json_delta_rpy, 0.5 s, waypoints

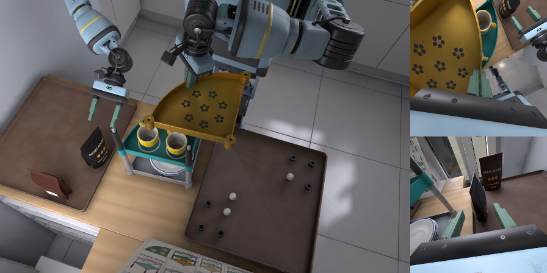R 505 -272 998, 90 8 -42, 9 -100 1, 66. L 413 -3 1235, 10 -8 -99, -63 -78 0, 3. Base. Camera 912 201 1931, -46 -13 -88, -37 93 5

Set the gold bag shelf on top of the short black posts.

{"right": {"position": {"x": 0.1, "y": 0.0, "z": 0.9}, "rotation": {"roll": 0.0, "pitch": -0.1, "yaw": 0.0}}, "left": {"position": {"x": 28.3, "y": -97.8, "z": -18.6}, "rotation": {"roll": 0.0, "pitch": -1.0, "yaw": 1.5}, "grip": 0.00}, "base": {"forward": -0.1, "left": -0.1, "turn_left": 0.0}}
